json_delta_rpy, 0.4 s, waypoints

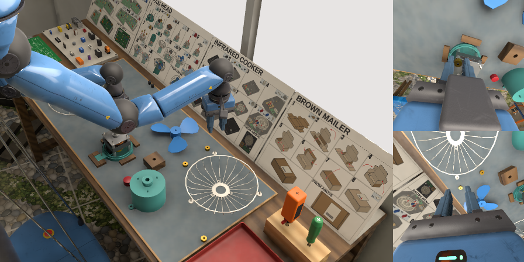R 621 -305 189, -1 0 -100, -93 36 1, 31. L 411 -22 103, 0 0 -100, 9 -100 0, 23. Base. Camera -72 -1022 1131, 46 55 -70, 78 -62 3

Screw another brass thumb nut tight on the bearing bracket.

{"right": {"position": {"x": 0.2, "y": 0.1, "z": -0.1}}, "left": {"position": {"x": 0.0, "y": -0.1, "z": 0.3}, "rotation": {"roll": 0.0, "pitch": -0.1, "yaw": 54.5}}, "base": {"forward": -0.2, "left": 0.0, "turn_left": 0.0}}
